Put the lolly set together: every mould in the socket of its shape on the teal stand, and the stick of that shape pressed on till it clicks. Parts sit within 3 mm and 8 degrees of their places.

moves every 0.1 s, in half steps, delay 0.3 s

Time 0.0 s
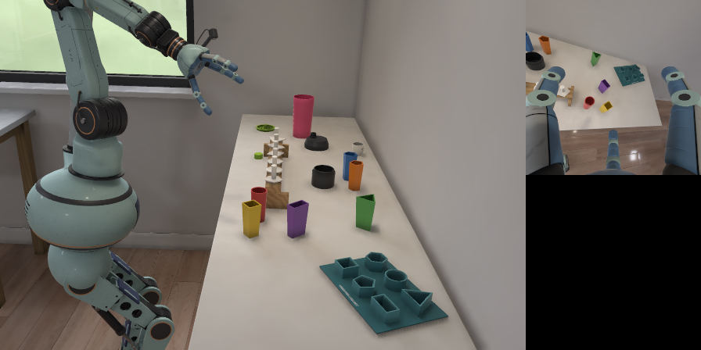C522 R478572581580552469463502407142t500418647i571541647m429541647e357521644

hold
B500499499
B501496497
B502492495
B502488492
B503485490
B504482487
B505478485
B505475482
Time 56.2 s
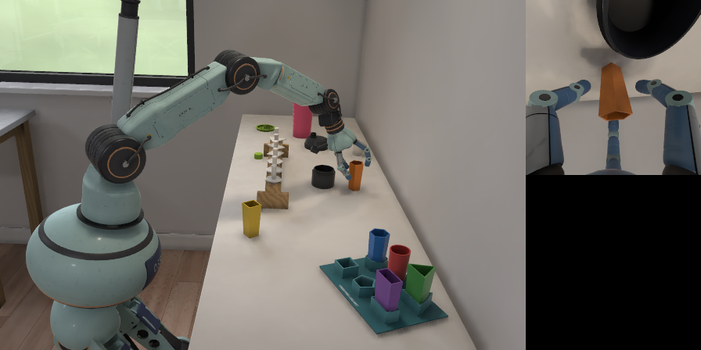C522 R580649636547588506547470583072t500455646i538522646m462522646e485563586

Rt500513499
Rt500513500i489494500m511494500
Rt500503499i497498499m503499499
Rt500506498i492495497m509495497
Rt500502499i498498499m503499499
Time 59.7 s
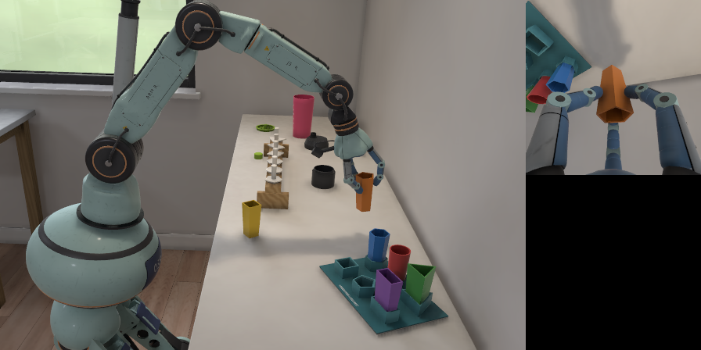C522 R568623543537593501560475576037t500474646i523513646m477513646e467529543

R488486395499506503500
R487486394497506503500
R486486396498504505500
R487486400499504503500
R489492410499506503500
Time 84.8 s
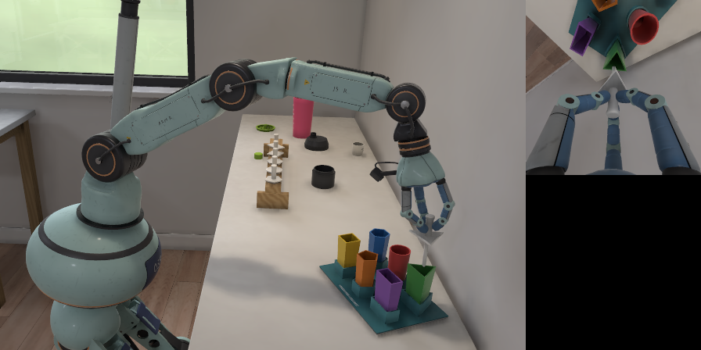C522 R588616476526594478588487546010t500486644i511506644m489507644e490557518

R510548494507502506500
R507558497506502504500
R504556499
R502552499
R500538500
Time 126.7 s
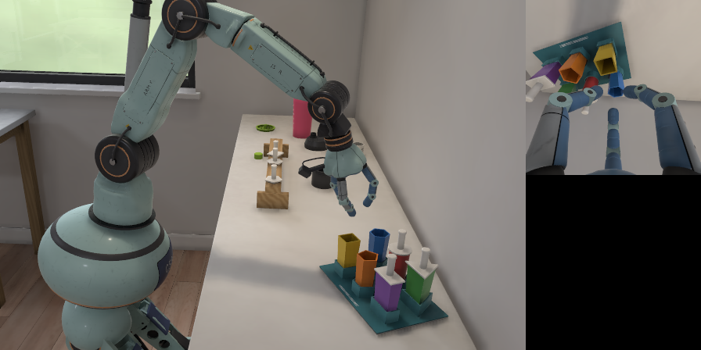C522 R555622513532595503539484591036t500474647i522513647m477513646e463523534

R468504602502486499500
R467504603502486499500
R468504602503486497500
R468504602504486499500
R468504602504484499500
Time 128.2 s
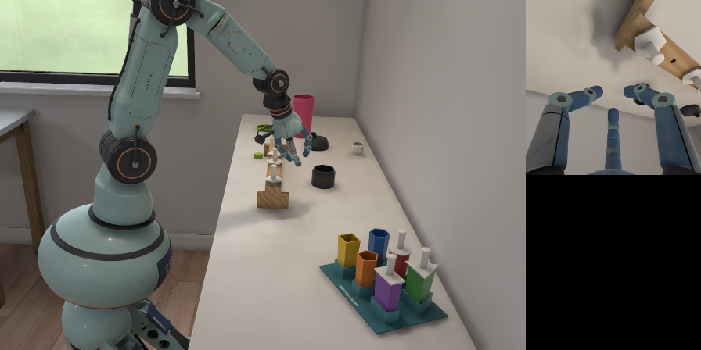C522 R529626599534592520499479598036t500474647i522513647m477513646e449517549

R469506604501486497500
R472504594503486497500
R474504583503488497500
R477504564502490499500
R483502550502492499500
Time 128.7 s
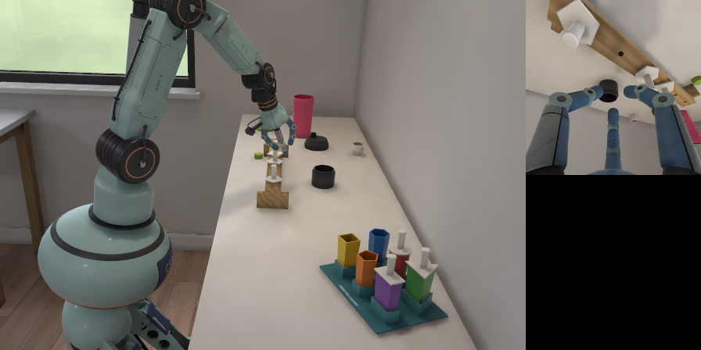C522 R520627628534591525486479597036t500474647i522513647m477513646e453520559

R492500529
hold
R500500500
R500500500500500500500
R500500500
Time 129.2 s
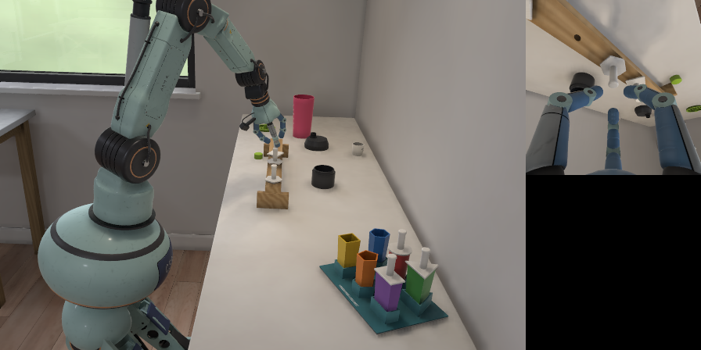C522 R514628644533590528478478595036t500474647i522513647m477513646e455522567

R500502500
R499512498
R499526496
R501540497
R501548497t500504500i497498500m503498500
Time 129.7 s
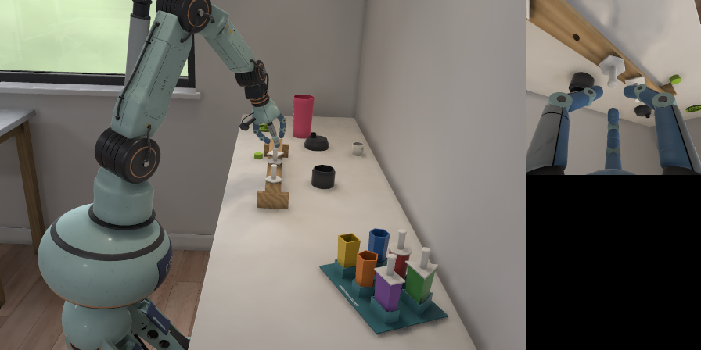C522 R514628644533590529478478595036t500474647i522513647m477513646e455523567

R499542498t500505498i494497498m505497498
R497530499t500503500i497498500m503498500
R500516500t500505498i494497497m506497497
Rt500498501i501501501m499501501
Rt500505498i493496497m506497497
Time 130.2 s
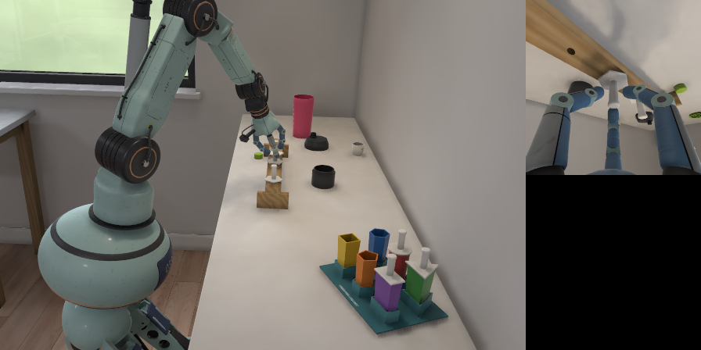C522 R514638644533590529478478595030t500477646i520511646m480511646e458525571

Rt500502501i499499502m501500502
Rt500503501i499500501m501499501
Rt500503499i496498499m504498499
Rt500503501i497498501m502498501
Rt500504501i497498501m503498501
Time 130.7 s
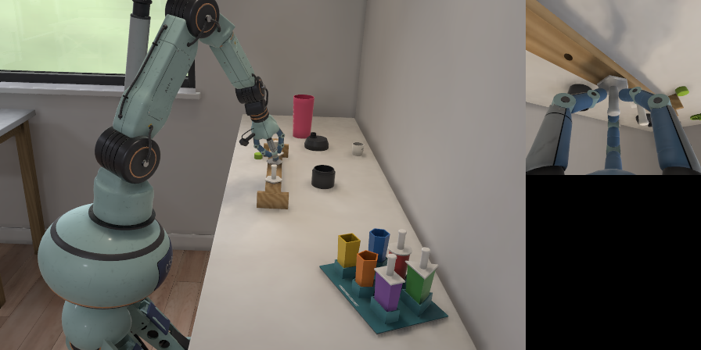C522 R514640644533590529478478595019t500481645i514508645m485509645e459526572

Ri501500501m498501501
Rt500501499i498499499m502499499
Rt500507496i490494494m510494494
Rt500512493i483490490m518490490
Rt500514492i481489488m519489488
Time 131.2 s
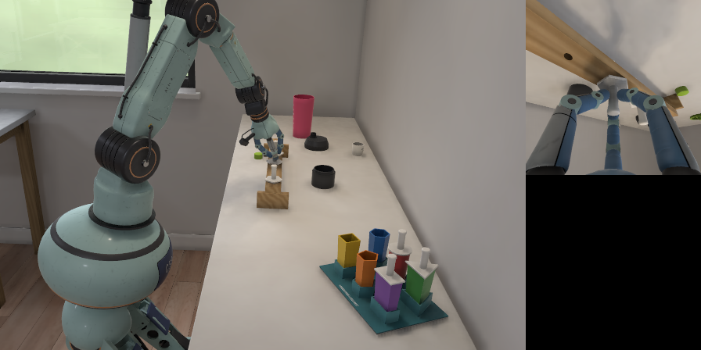C522 R514640644533590529478478595015t500485647i513508647m485508647e459526572

Rm518491490
Rm517491490
hold
hold
R500482500
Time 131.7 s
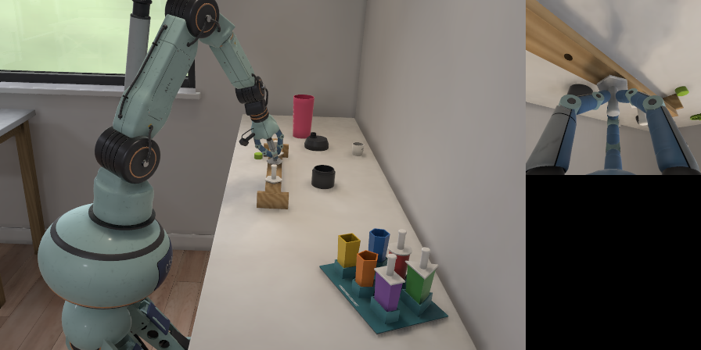C522 R514640644533590529478478595010t500487645i511506645m488506645e459526572

R499460498
R497438497
R497430497
R499438492
R504454483500504500500
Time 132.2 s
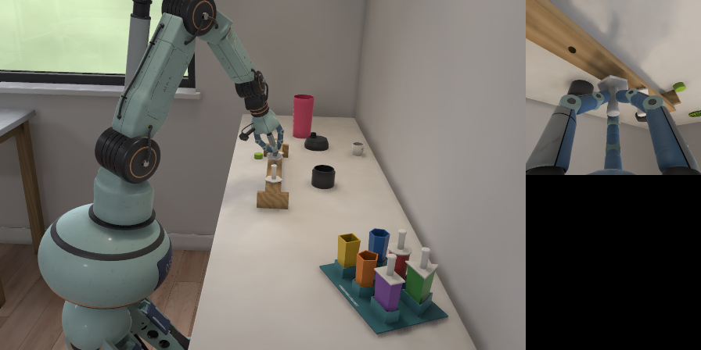C522 R514635643533590529478478595010t500487645i511506645m488506645e457524570

R517468461501510502500
R530478437500514504500
R539484417500518504500
R542488409499522503500
R543492406499522503500
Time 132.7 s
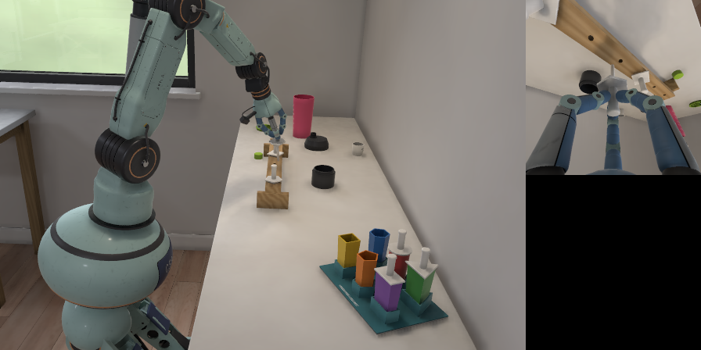C522 R516621637534590527483477596010t500487645i511506645m488506645e452520561

R545494406499522503500i483489488m517492490
R545494406500524504500
R543496406500524504500
R543498406499522503500
R543498406499522503500
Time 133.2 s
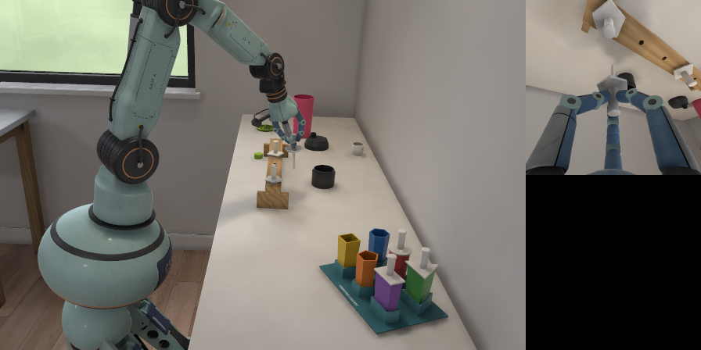C522 R528618611535591521503477597010t500487645i511506645m488506645e449517552

R545496406499524503500
R545496404497524503500
R545498406496522501500
R545498406498522501500
R545496406499524503500
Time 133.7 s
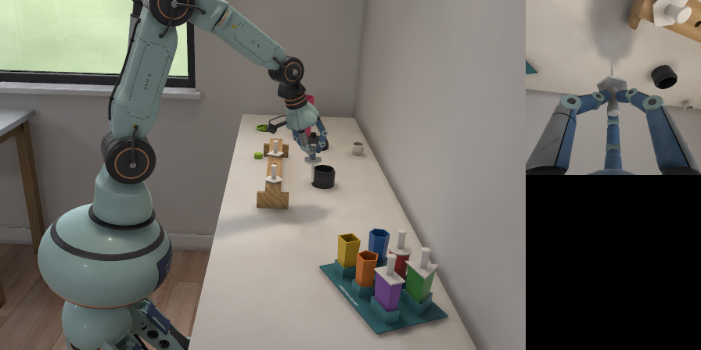C522 R541617585536593513525477594010t500487645i511506645m488506645e449517547

R543496406497524503500
R545498406497524503500
R545498406496524501500
R545498406496522501500
R545496406497522503500
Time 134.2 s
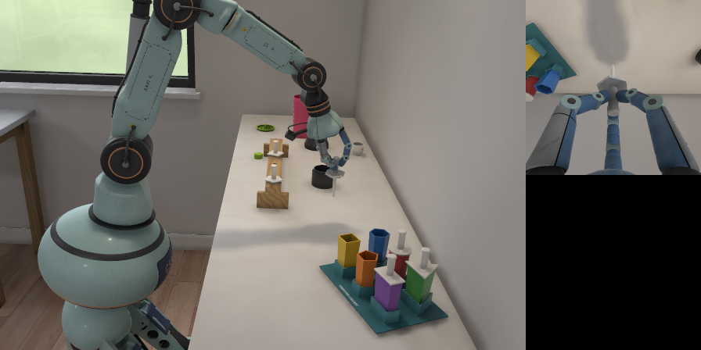C522 R553617558535594505545479587010t500487645i511506645m488506645e454519545

R543498406497524503500
R545498406496524501500i483488488
R542498413496522501500
R538498419497520503500
R530498437498516501500
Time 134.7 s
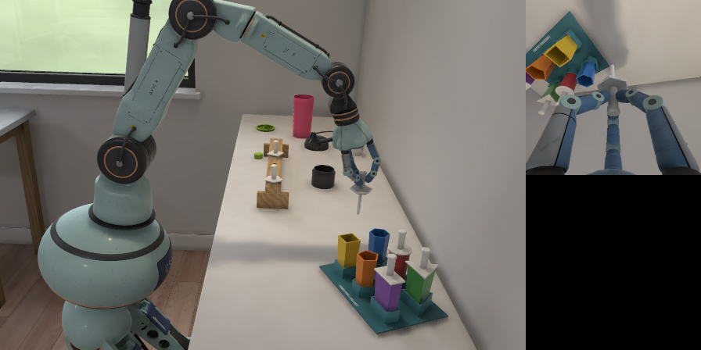C522 R565616532532595495564482575010t500487645i511506645m488506645e465523540

R520498458498510501500
R509498479498506501500
hold
R500500500
hold
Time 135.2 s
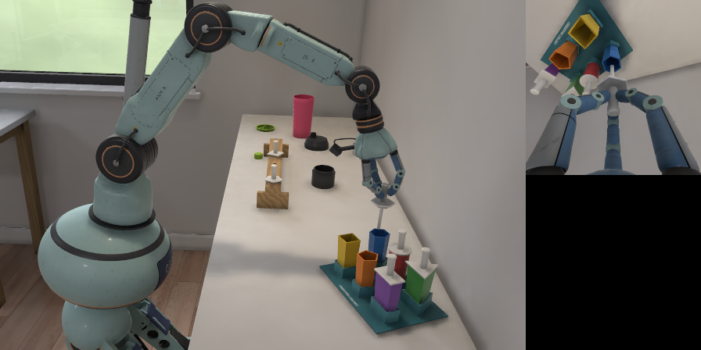C522 R574615514528595490574485565010t500487645i511506645m488506645e474529535

R500504500
R500516500
R500532500502502499500
R501550497504502499500
R501562497504502499500
R500556500
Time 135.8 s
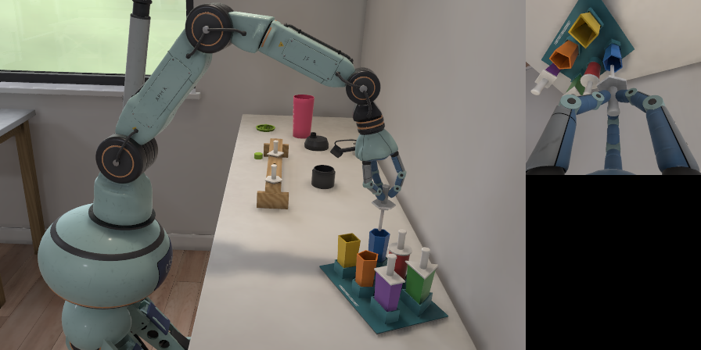C522 R574617514529595489575485565010t500487645i511506645m488506645e475530535

R500542500
R500530500
R500520500
R500518500
R500518500
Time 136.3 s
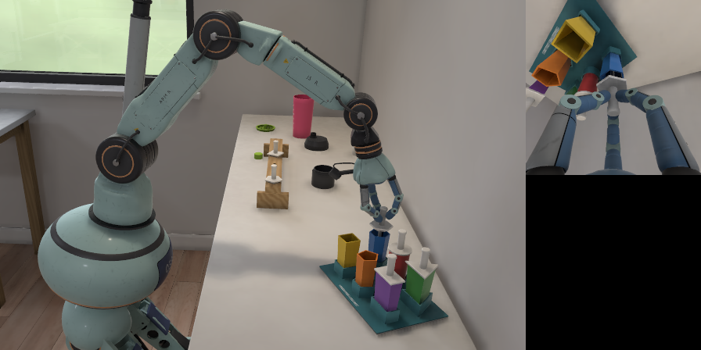C522 R574631514529595491575483563010t500487645i511506645m488506645e479533534

R500518500
R497520499
R499518498m515492491
R502516499
R502506499
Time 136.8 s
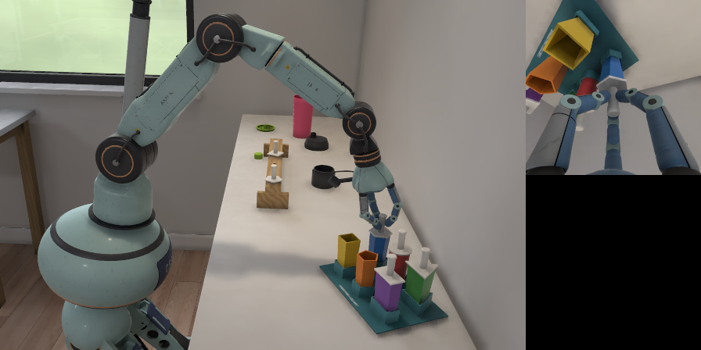C522 R574635514530595491575482563009t500487645i511506645m489506645e481534534

R502494499i483490490m517490490
R502486499
R500480500
hold
R500496500i482489488
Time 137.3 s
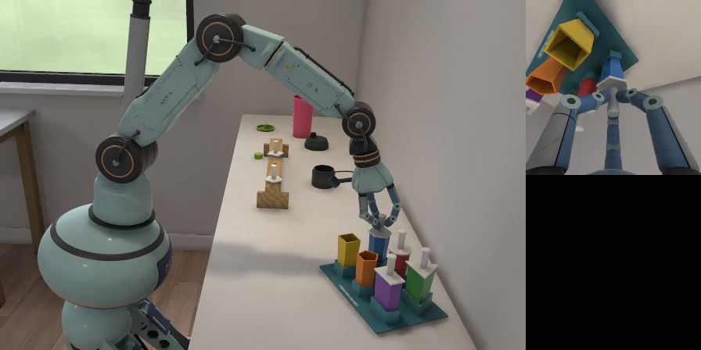C522 R574635514529595491575483563010t500487645i511506645m488506645e481534534

hold
hold
R500508500
R500516500
R500516500
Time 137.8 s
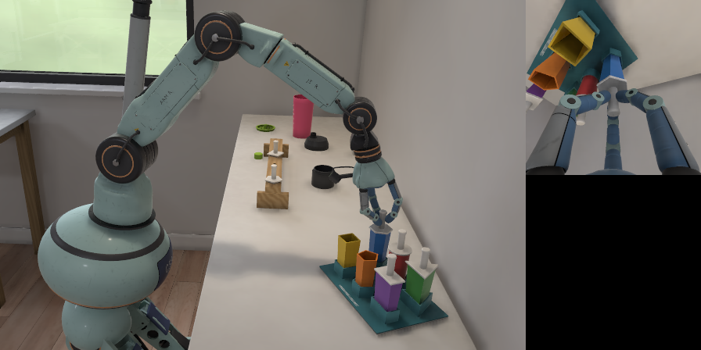C522 R574632514529595491575483563010t500487645i511506645m488506645e480534534

R500510500t500510495i486492491m513493492
Rt500503499i495497498m505498498
Rt500499500i501500500m499500500
Rt500497500i503501500m497501500
Rt500495500i504502500m496502500
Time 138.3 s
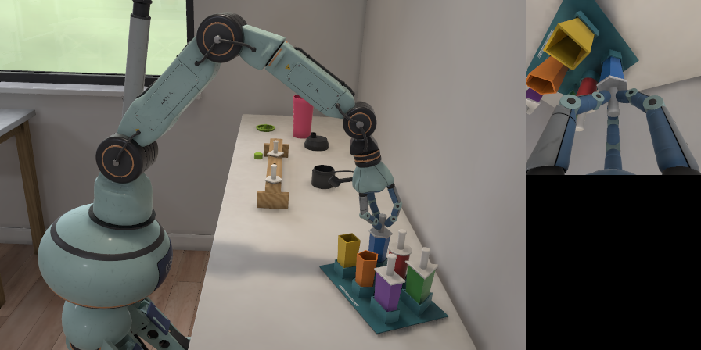C522 R574635514529595491575483563010t500487645i511507645m488506645e481534534

Rt500491501i509505501m493505501
hold
Ri505503501
R500496500
R500480500
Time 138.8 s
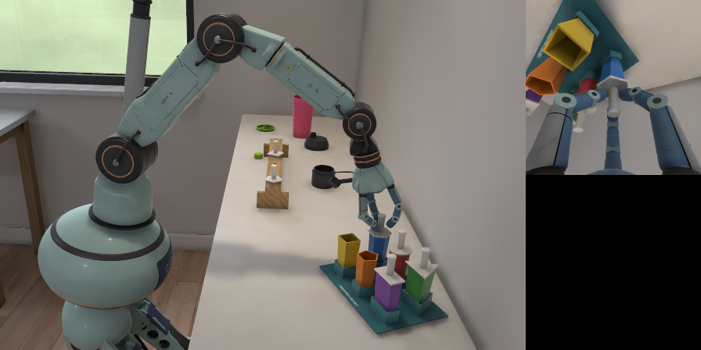C522 R574635514529595491575483563024t500479646i517510646m482510646e481534534

R498464501t500498500i502501500m498501500
R494454507
R487454518500498500500
R471462543500492500500
R456474568499488498500
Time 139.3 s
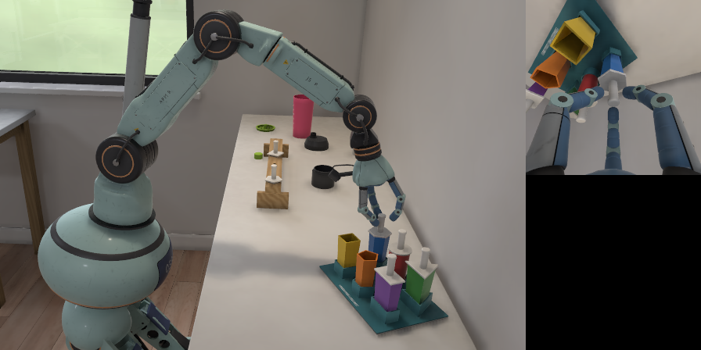C522 R574630514529595491575483563033t500475646i521512647m479512646e479533534

R448486582501486497500
R442494589501484497500
R439500587499484498500
R439504587499484498500
R442506589501484497500
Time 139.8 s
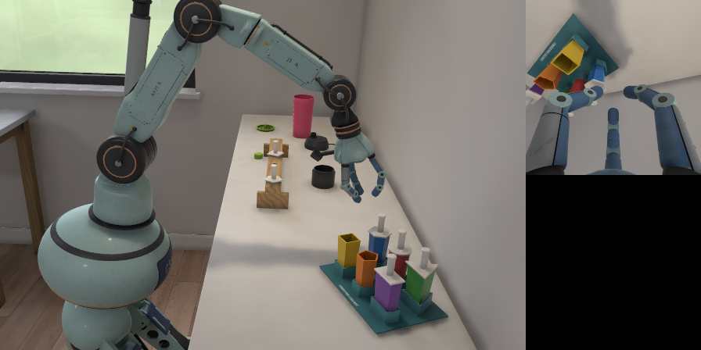C522 R563622530532595494569481570035t500474646i522513646m478513646e468525539

R444508588501484497500
R442508589499484498500
R439508587500484500500
R441508587500484500500
R442508589499484498500
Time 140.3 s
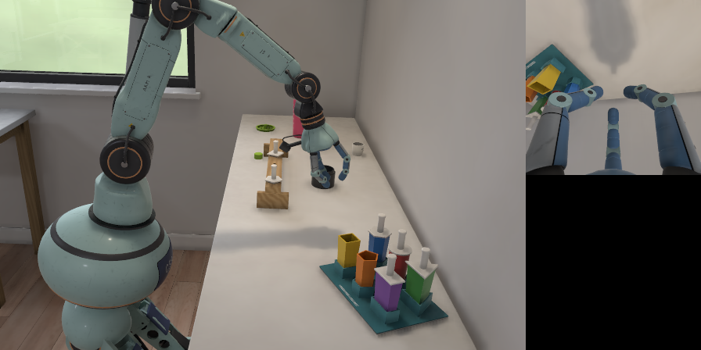C522 R547624555536593498557480580035t500474646i522513647m478513646e454519544

R442508589501484497500
R442508589501484497500
R440508589499484498500
R440508589499484498500
R444508583499486498500
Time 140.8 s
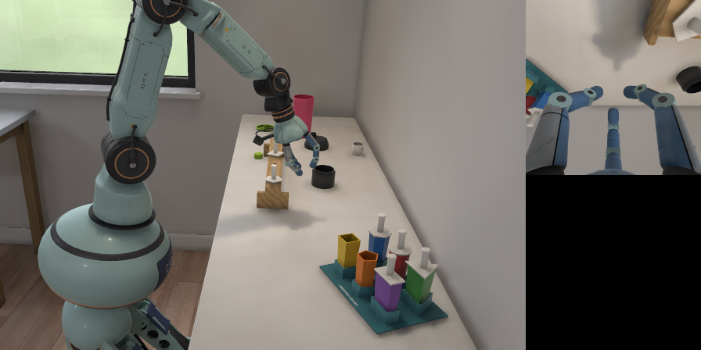C522 R530626579538592502544480588035t500474646i522513647m478513646e445516546

R449508575499488498500
R461506560502490499500
R473504542502492499500
R487502522
R496502506
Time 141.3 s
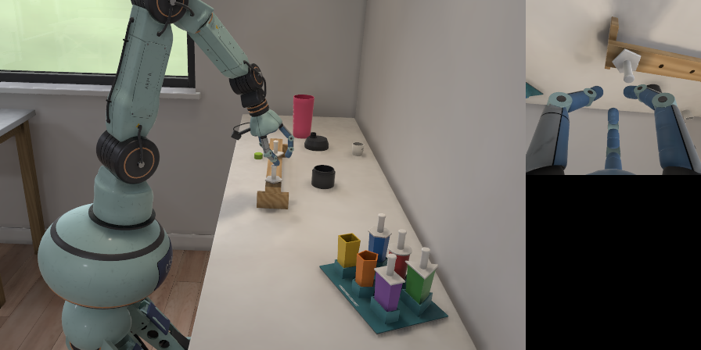C522 R515628601540591506531480593035t500474646i522513647m478513646e444516548

hold
R500500500
R500502500
R498514501
R498526501
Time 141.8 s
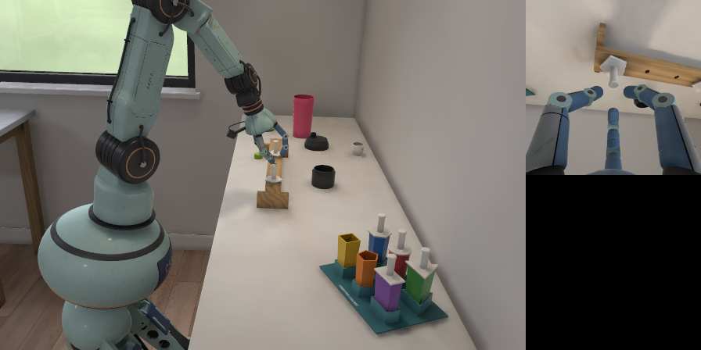C522 R512628605540591507529480594035t500474646i522513647m478513646e444516550

R498538501
R498548501t500504500i497498500m503498500
R500542500t500503499i495497498m505497498
R500532500t500503500i497498500m503499500
R499516498t500504499i494496498m506497498
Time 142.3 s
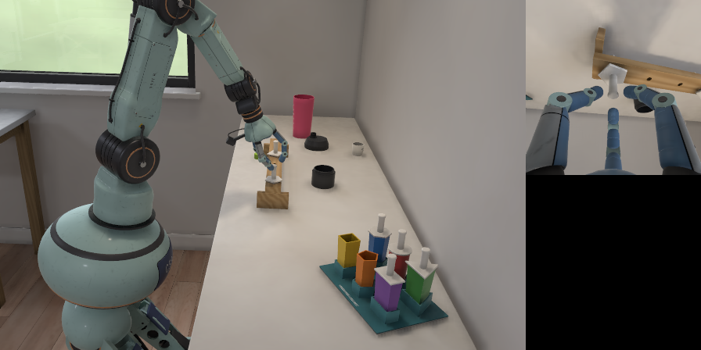C522 R512635605540591508529480594035t500475646i522513647m478513646e447517552

Rt500500501i500500501m500500501
R500500500t500504499i494497498m506496498
Rt500504501i498499501m502498501
Rt500509501m502499501
Rt500503501i498499502m502499502
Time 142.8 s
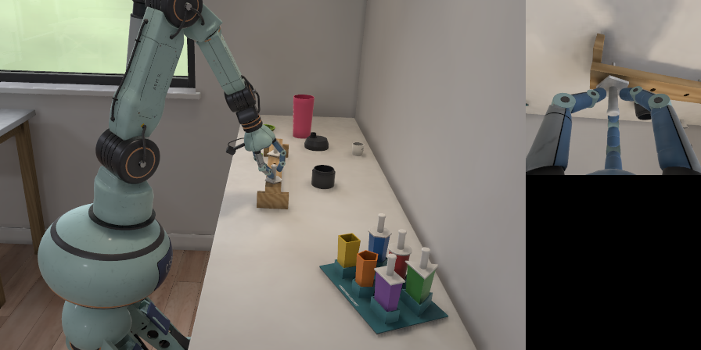C522 R512640605540591508529480594024t500479646i517510646m483510646e451519556

Rt500504500i497498501m503498501
Ri496498500m504497500
Rt500505498i495497497m505497497
Rt500509496i491495494m510494494
Rt500511494i488493492m513493491
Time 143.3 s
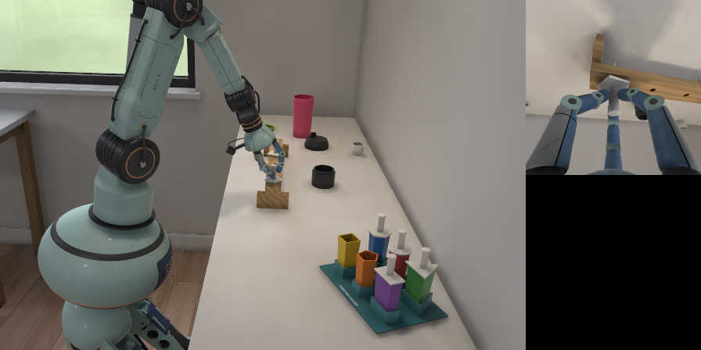C522 R512641605540591508529480594014t500486647i513508647m486508647e451519556

Rm512493493
Rt500511495i488493493m512493493
Rt500510495
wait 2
R500480500
R497460499
R496440500
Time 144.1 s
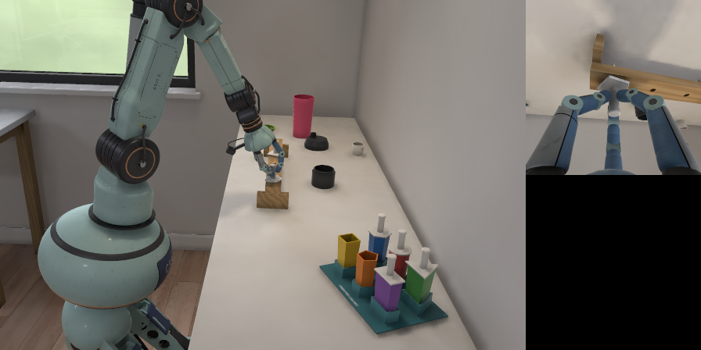C522 R512641605540591508529480594010t500488646i512507646m488507646e451519556

R497428499
R500436494t500512494i486492492m513491492
R505454485500502500500t500514493i484491490m515490490
R515468462501506502500t500512494i486492492m513492492
R527474436500510504500t500510495i488493493m511493494
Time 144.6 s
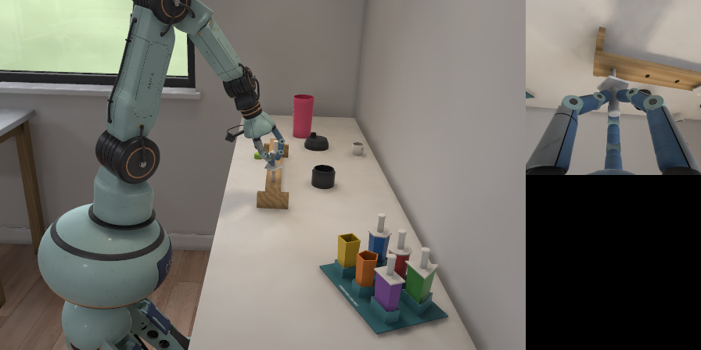C522 R511629605540591508529479593010t500488646i512507646m488507646e444516550

R535480418500514504500
R540484408501516502500t500511494i487492492m512493493
R541488405501516502500t500513493i485491491m514491492
R541490405499516503500t500514492i484490489m516490490
R544492402499518503500t500515491i483489488m517490489
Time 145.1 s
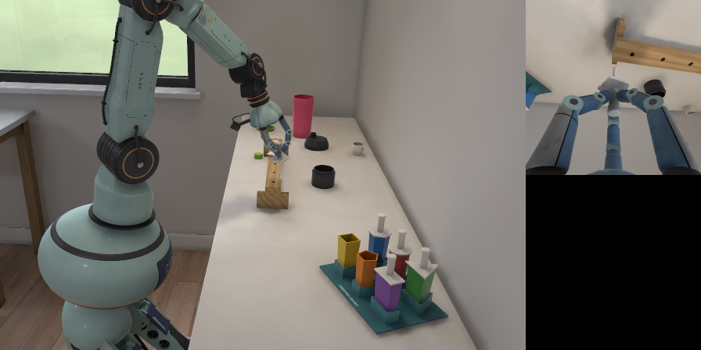C522 R517619592538592505536480591010t500488646i512507646m488507646e437514542

R542492403499518503500
R542492403499516503500t500515492
R542494403499516503500
R542494403499518503500
R542494403499518503500
